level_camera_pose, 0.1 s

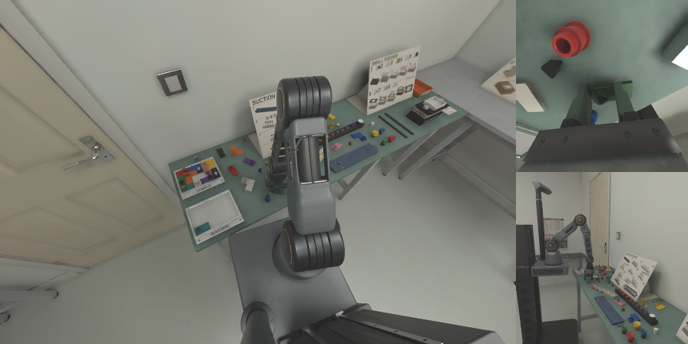R 83 763 404, 1 100 0, 99 -1 -12, 37. Base. Camera 785, 0 84 54, 100 0 0
R521691351501600500599499488037 B500500500

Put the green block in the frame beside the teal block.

R521691351501600500599499488000
